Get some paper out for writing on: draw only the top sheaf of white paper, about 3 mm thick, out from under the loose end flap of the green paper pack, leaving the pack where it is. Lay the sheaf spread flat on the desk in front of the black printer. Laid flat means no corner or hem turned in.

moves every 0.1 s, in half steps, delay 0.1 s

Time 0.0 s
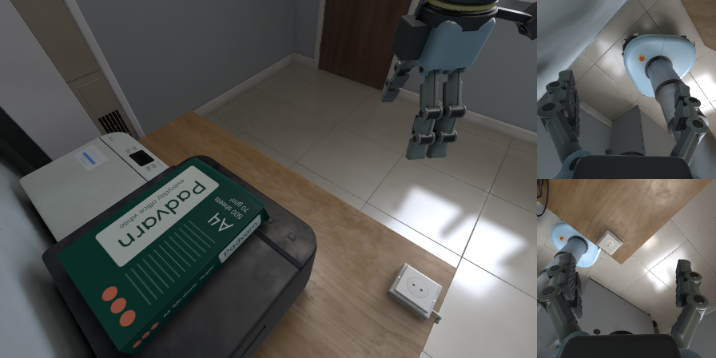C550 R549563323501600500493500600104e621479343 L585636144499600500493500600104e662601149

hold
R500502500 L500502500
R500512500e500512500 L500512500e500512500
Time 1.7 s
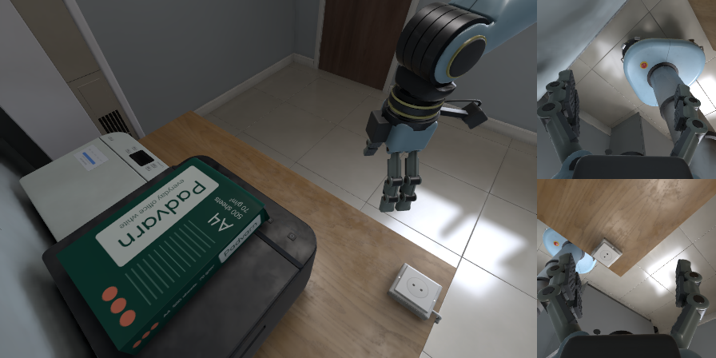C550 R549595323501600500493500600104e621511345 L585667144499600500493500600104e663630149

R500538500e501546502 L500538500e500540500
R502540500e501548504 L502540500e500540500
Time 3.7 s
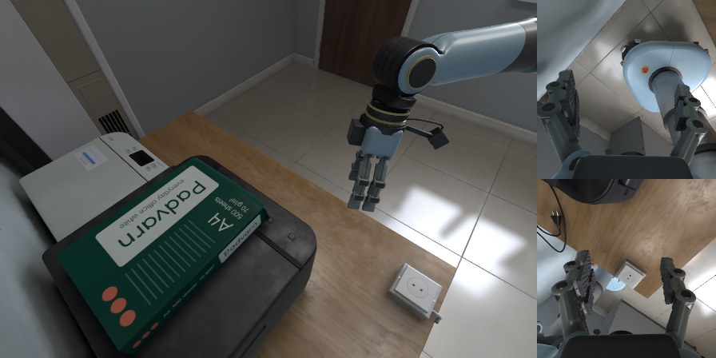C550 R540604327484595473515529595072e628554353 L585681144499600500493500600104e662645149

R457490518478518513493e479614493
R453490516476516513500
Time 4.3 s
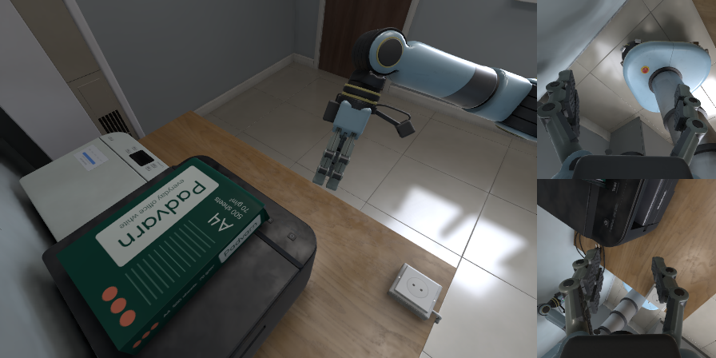C550 R525600333466582453526556579061e619579350 L585681144499600500493500600104e662646149

R449494517475516511500
R449496517475516511500
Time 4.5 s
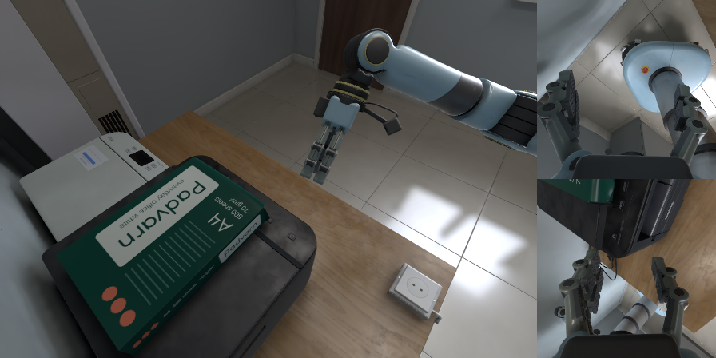C550 R520599335461575447528564571061e615584347 L585681144499600500493500600104e662646149

R449498515475516511500
R448500512473516508500
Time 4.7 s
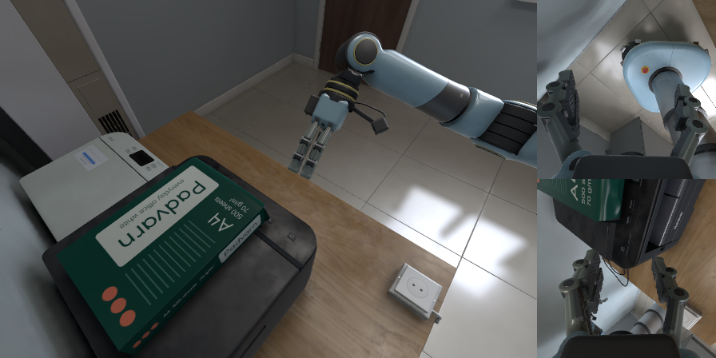C550 R516599336457570444529570565061e613585346 L585681144499600500493500600104e662646149

R448502510474514506500
R451504507474512506500
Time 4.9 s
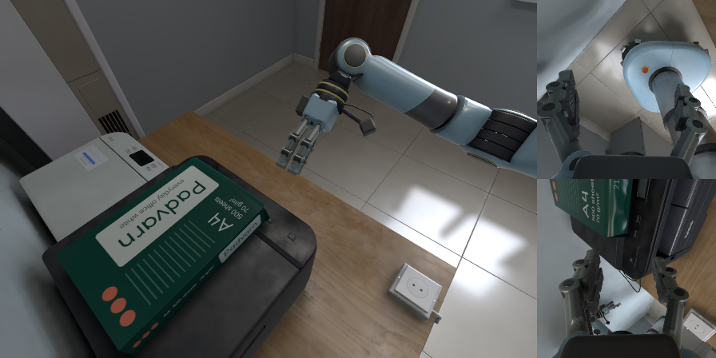C550 R508599338451561438531579553061e605589342 L585681144499600500493500600104e662646149

R456506504478512505500
R465506502483510504500
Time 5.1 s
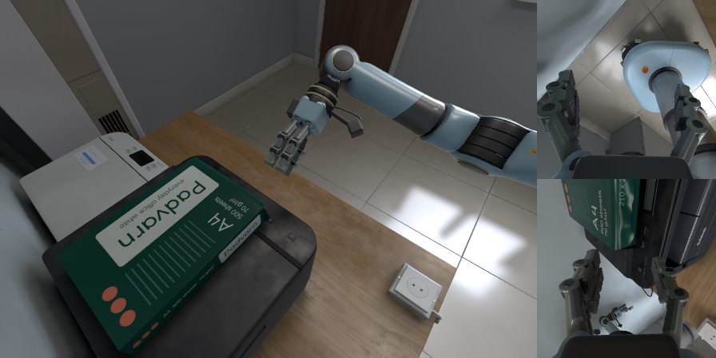C550 R504600338447554435532584544061e601590339 L585681144499600500493500600104e662646149

R475504500487506503500
R488502499
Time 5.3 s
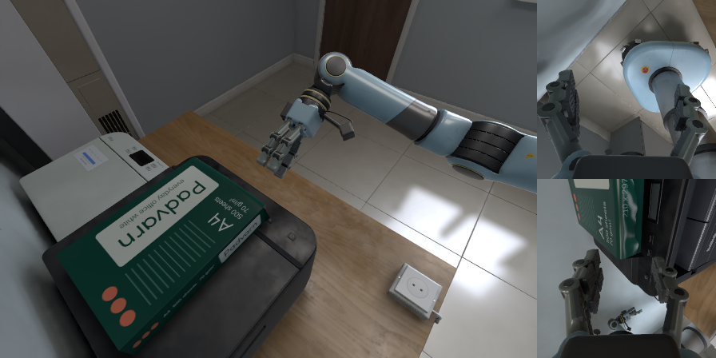C550 R501601338445550433532586539061e598591337 L585681144499600500493500600104e662646149

R496498499500502500500
hold
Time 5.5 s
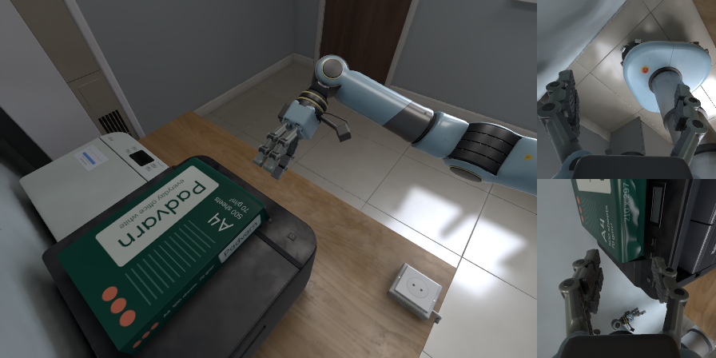C550 R500601338445550433532587538061e598591337 L585681144499600500493500600104e662646149

R502500500
R497500503502502500500
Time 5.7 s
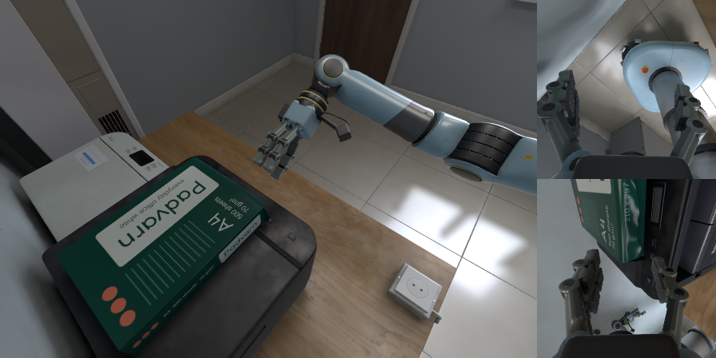C550 R500601338445550433532586538061e598591337 L585681144499600500493500600104e662646149

R477500519505514503500
R455500533509528506500
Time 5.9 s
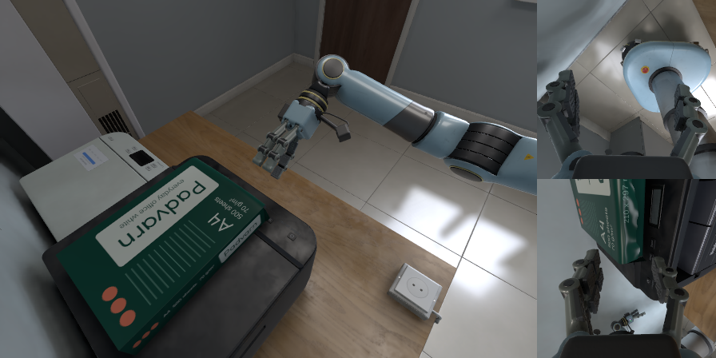C550 R498601340442551437533586539061e598591337 L585681144499600500493500600104e662646149

R449504535511532507500
R449504531513530507500
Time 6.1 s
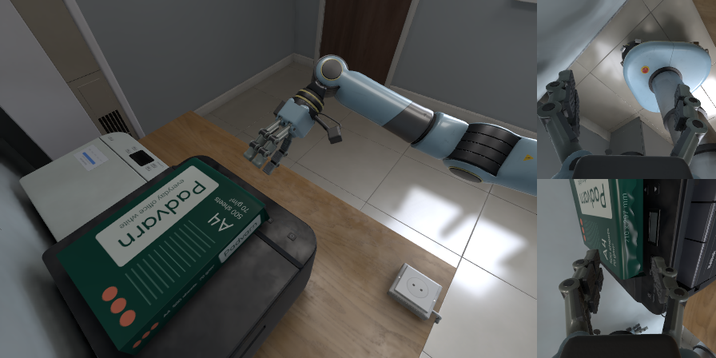C550 R492601344434552446536585538061e597591336 L585681144499600500493500600104e662646149

R451506525510526509500
R454508520508524508500
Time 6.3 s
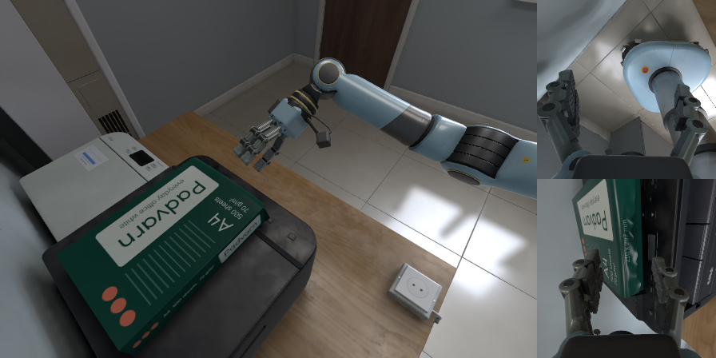C550 R487602346427551455537585538061e596592335 L585681144499600500493500600104e662646149

R460510513506520508500
R466508506506514510500
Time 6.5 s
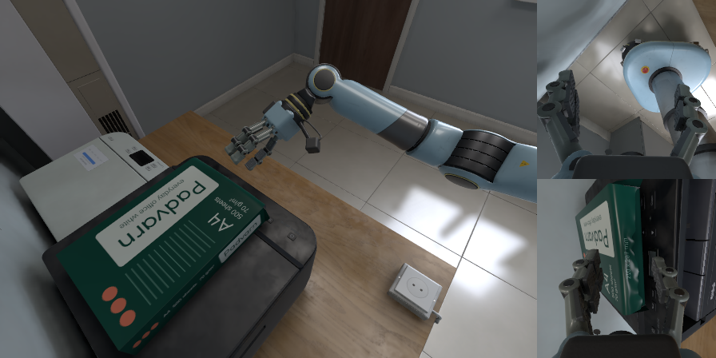C550 R482603348423550461537585537061e595593333 L585681144499600500493500600104e662646149

R471510499504508511500
R477512493504504509500
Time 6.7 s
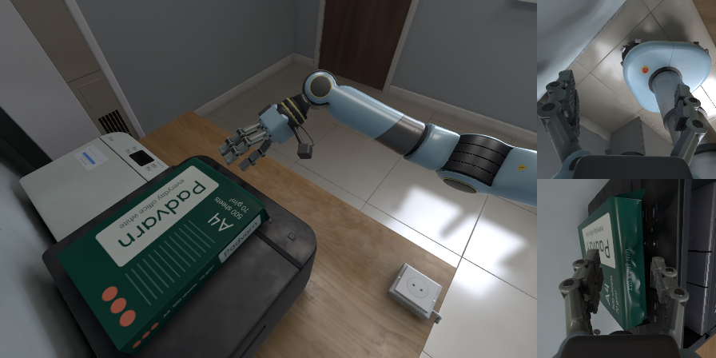C550 R480604348420549464536586537061e594594333 L585681144499600500493500600104e662646149

R479516485503502507500
R481518477
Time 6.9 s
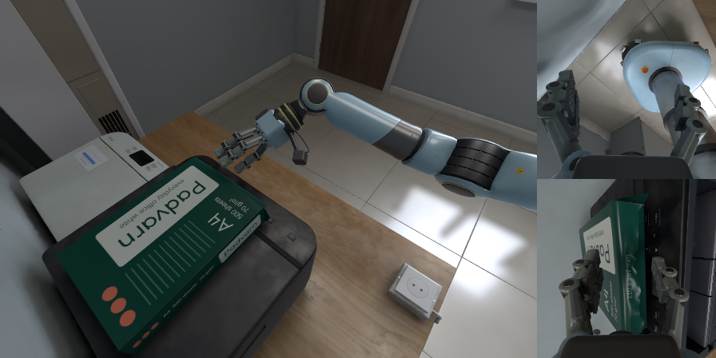C550 R477606346418546465533587538061e593596331 L585681144499600500493500600104e662646149

R479514475
R481508477
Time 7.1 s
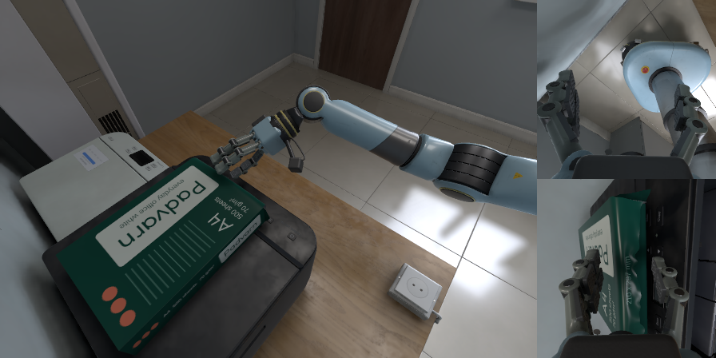C550 R475608344418546465533587538061e592596330 L585681144499600500493500600104e662646149

R484502482
R489498485
